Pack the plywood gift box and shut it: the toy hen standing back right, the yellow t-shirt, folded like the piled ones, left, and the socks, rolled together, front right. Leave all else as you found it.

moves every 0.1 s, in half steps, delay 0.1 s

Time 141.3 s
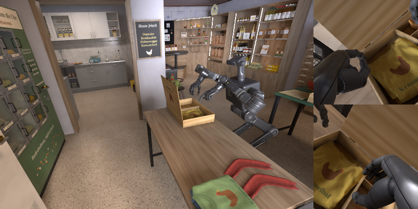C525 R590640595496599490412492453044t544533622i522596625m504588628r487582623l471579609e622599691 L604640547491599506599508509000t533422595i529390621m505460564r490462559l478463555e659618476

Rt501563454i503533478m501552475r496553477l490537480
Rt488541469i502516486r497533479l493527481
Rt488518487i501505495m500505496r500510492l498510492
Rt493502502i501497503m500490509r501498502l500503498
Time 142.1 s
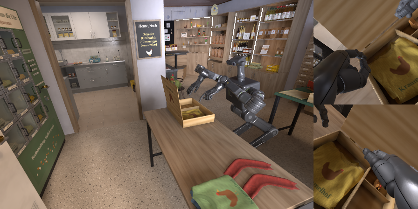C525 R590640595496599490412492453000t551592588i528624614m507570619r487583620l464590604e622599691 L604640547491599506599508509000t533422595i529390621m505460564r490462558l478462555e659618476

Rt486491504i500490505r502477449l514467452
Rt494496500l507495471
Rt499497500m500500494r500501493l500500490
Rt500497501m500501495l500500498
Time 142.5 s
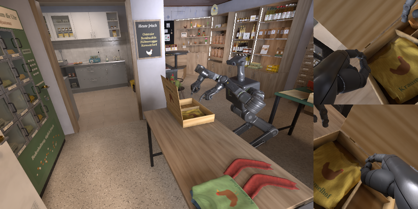C525 R590640595496599490412492453000t533580594i529611621m505539568r490537561l478537557e622599691 L604640547491599506599508509000t533422595i529390621m505460564r490462558l478462555e659618476

Rt500498501r500500498l500500498 Lt499506508i499500501m500501505r500501501
Rr500500499 Lt497528524i497502502m500501522r500505511l501502503
Rt499500500 Lt491557531i494503503m500474553r499491546l501503526
Rl500500499 Lt485578521i494504503m499441555r497453562l498480550
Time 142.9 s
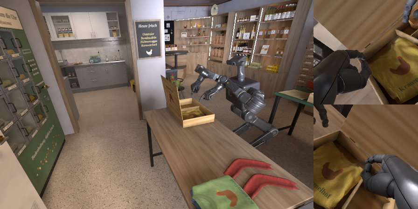C525 R590640595496599490412492453000t533578595i529610621m505540564r490537559l478537555e622599691 L604640547491599506599508509000t531437611i527391622m505462578r490466566l478464557e659618476

Lt486558507m499442536r498434549l493440545
Lt490538497r499440518l492436522
Lm500481499l497457499
Lt498508498m500489499r500487497l500482494
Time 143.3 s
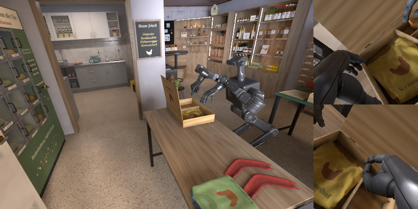C525 R590640595496599490412492453000t532578595i529610621m505540564r490537559l478537554e622599691 L604640547491599506599508509093t516507624i521396625m504403626r488401624l472408608e659618476

Ll501492496
Lm500498500
hold
Rt500493508i499499501m500499505r500500501
Rt497473523i496498502m500501526r500495511l501498503
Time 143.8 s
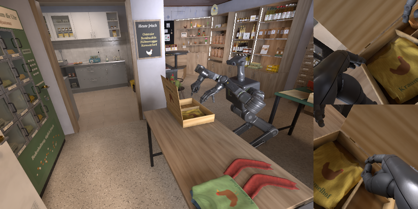C525 R590640595496599490412492453000t532578595i529610621m505540564r490537559l478537554e622599691 L604640547491599506599508509096t515512623i521396625m504394625r488393621l473398604e659618476

Rt490439531i494497502m499526552r499509546l501498527
Rt486428522i494496502m499559554r496546561l498521550
Rt486441507m499557534r498571547l491558546
Rt491464497m500537510r498561517l492564522
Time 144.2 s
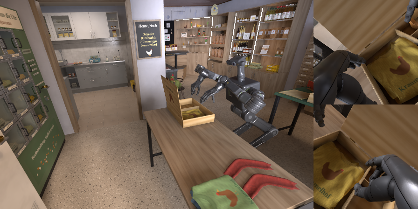C525 R590640595496599490412492453063t522514627i522607624m504577623r488559616l477543596e622599691 L604640547491599506599508509096t515512623i521396625m504394625r488393621l473398604e659618476

Rt495482496m500519500l497547498
Rt498491498r500510498l501517495
Rl501508496
R502498501500498500500 L500498500
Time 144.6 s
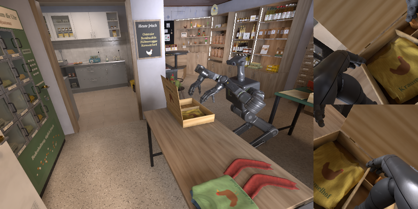C525 R590640595496599490412492453096t515488623i521606624m504605626r487606622l472601604e622599691 L604640547491599506599508509096t515512623i521396625m504394625r488393621l473398604e659618476

R495498503503492500500 L497498495498506499500
R486498507504486498500 L493498489497514497500
R477498509507478498500 L489498483497522495500
R473498511508474496500 L484500479495528493500
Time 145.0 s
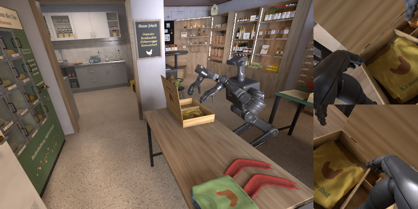C525 R588640596497600492416493447096t515488623i521606624m504606626r487606621l472605602e622600692 L603640546493600505600507503096t515512623i521396625m504394625r488393621l473398604e661619474

R470500511509470495500 L482500477495530493500e517506489
R470502511511470493500 L482500477495532493500
R471502510511470496500 L483500480495530493500
R472502508511470496500 L483504480494530492500
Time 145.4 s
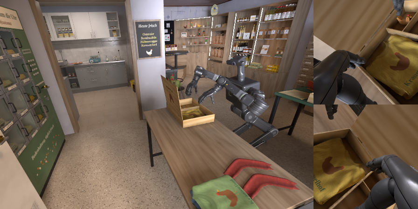C525 R582641598502600499428501431096t515488623i521606624m504606626r487606621l472605602e620603691 L600641541499600503598502482096t515512623i521396625m504394625r488393621l473398604e664620472

R472504508511470496500 L481504479494530492500
R472506508509470495500 L480504481494530492500
R472504508509470495500 L480504481495530493500
R474504507509470495500 L480504483495532493500
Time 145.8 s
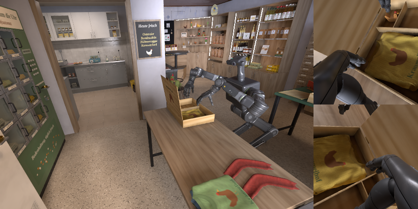C525 R576642600505600507444508418096t515488623i521606624m504606626r487606621l472605602e617606687 L596642537505600498592495462096t515512623i521396625m504394625r488393621l473398604e663622473

R474506507511470496500 L480504483494532492500
R473508504511470496500e484504466 L480506483494530492500
R473506504513472497500 L480506483494530492500
R475508502513472497500 L480508483494530492500
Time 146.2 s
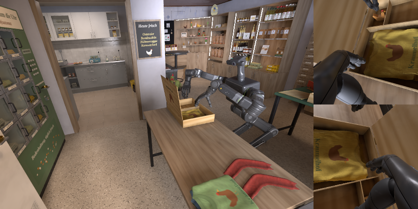C525 R570644601506599515463516409096t515488623i521606624m504606626r487606621l472605602e613607680 L591643533509599493582488443096t515512623i521396625m504394625r488393621l473398604e659623475

R476512501514472499500 L479510485491530492500
R475514502513470500500 L477514486490530494500
R476514501514470502500 L476516485490530494500
R477518502516472500500 L477520486490528494500
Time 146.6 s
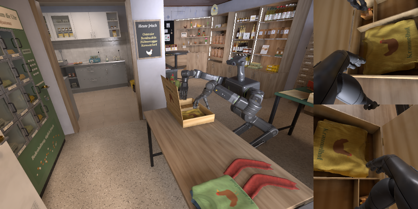C525 R564646601503597525482525405096t515488623i521606624m504606626r487606621l472605602e610609672 L587646529512598485567480428096t515512623i521396625m504394625r488393621l473398604e654624479

R477522499516472500500 L477524486490530494500
R476524501514472499500 L476526485490530494500
R476524501514472499500 L475528487490530494500
R477526499516472500500 L476528488488528495500e473498527
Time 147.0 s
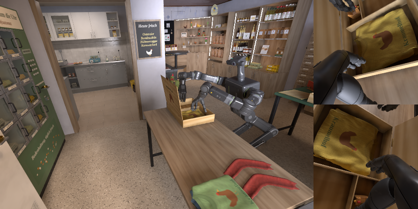C525 R559651602498594535501535406096t515488623i521606624m504606626r487606621l472605602e608611662 L582651526513596476550472418096t515512623i521396625m504394625r488393621l473398604e648625484

R478528498514472502500 L476530488488530495500e474498528
R480526499514472502500 L476528488491528495500
R484522500510478501500 L479526490493524496500
R490518499508484499500 L485520493494518498500
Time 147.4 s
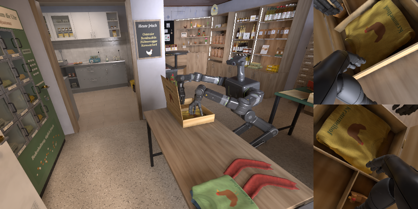C525 R554656601490590543518544412096t515488623i521606624m504606626r487606621l472605602e607613652 L576658523511594467532465412096t515512623i521396625m504394625r488393621l473398604e643625489

R494508501506492499500 L494508498496510499500
L499500502
hold
R503498503499500502500
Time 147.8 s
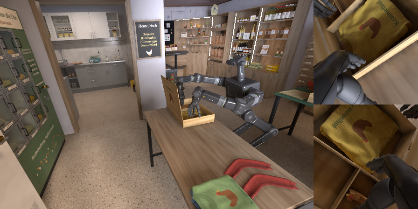C525 R553658601488588546523547415096t515488623i521606624m504606626r487606621l472605602e607614649 L575660522510593464526463411096t515512623i521396625m504394625r488393621l473398604e642625490

L503498503
hold
hold
L502500501
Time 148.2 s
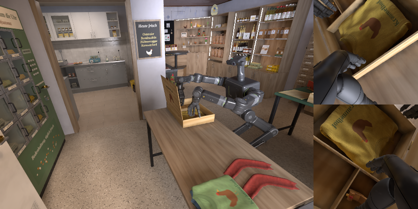C525 R552658601488588545523547415096t515488623i521606624m504606626r487606621l472605602e607614650 L575660522510593464526463411096t515512623i521396625m504394625r488393621l473398604e642625490

R504498501500504500500 L502502504
R507498501500506500500 L502506504501500498500
R507498501500508500500 L502508504
R507498501500508500500 L503510503
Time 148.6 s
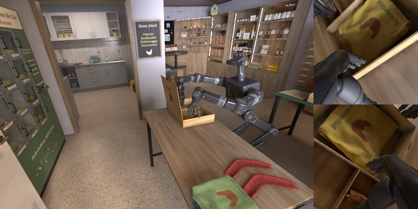C525 R553658601489588546520547414096t515488623i521606624m504606626r487606621l472605602e607614650 L575661522510593465526463411096t515512623i521396625m504394625r488393621l473398604e642626490

R507498501500508500500 L503510503
R508498499500508500500 L503510503
R507498501500508500500 L502510501
R506500499500508500500 L502510501
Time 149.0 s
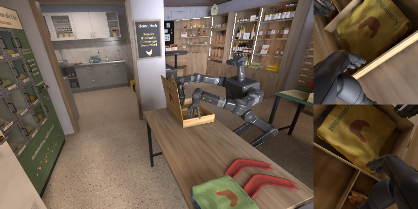C525 R554659601492588546515547413096t515488623i521606624m504606626r487606621l472605602e607614651 L575664522510593465525463411096t515512623i521396625m504394625r488393621l473398604e642627490

R504500501500508500500 L502510501
R506500499500508500500 L503510503
R506500502500508500500 L502510501
R506502502500508500500e500496500 L502510501
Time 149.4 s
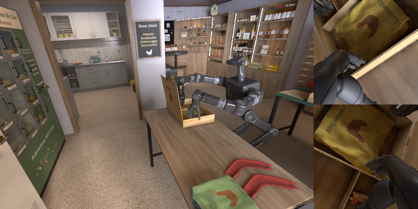C525 R555659600495588547510547412096t515488623i521606624m504606626r487606621l472605602e607614652 L575666522510593465525463411096t515512623i521396625m504394625r488393621l473398604e642629489

R503502503500508500500 L502510501
R503500500500508500500 L503510503
R503500500 L503510503
R504502501500504500500 L503510503
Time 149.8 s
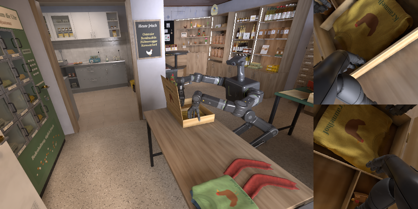C525 R555660600497588547506547412096t515488623i521606624m504606626r487606621l472605602e607613652 L575669522510593465525463411096t515512623i521396625m504394625r488393621l473398604e643630489

R503504503 L502510501
R502506504 L502510501
R502508501 L502510501
R502510501 L502508501
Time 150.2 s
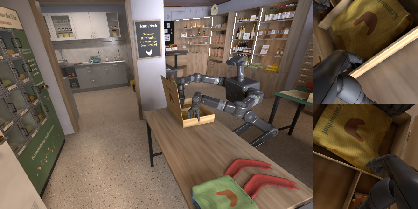C525 R555661600498588547505547412096t515488623i521606624m504606626r487606621l472605602e607614652 L575671522511593465525463411096t515512623i521396625m504394625r488393621l473398604e643632489

R503510500 L502506501
R503510503 L502506501
R503510503 L503506503
R503510503 L503506503
